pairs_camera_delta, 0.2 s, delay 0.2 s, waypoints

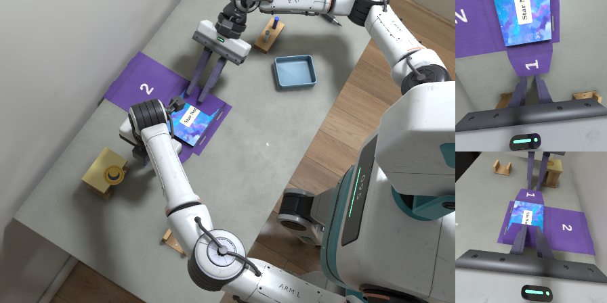R -76 -145 1222, -44 80 41, -85 -52 10, 24. L -178 29 1170, -11 36 92, 85 52 -10, 24. Base. Camera 1940, 9 -33 -94

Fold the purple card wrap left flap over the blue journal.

R: position x=+1 y=+2 z=+12 rotation rx=+1.0 ry=+1.4 rz=-0.5 | L: position x=+3 y=-8 z=-12 rotation rx=+9.9 ry=+5.7 rz=-1.2
